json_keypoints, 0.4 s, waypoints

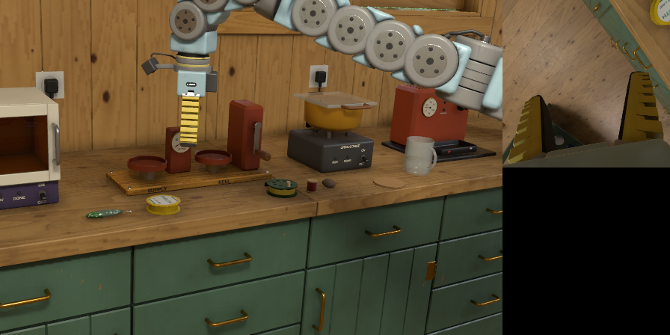R 597 530 233, 0 1 -100, 89 -46 0, 92. Camera -519 1060 550, 82 -49 -29, -50 -86 6
{"arm": {"points": [596.3, 528.7, 353.2, 547.1, 555.5, 233.2, 646.5, 504.1, 233.1]}}

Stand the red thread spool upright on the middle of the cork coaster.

{"arm": {"points": [649.7, 443.7, 333.6, 609.1, 480.0, 212.8, 703.4, 419.7, 214.9]}}
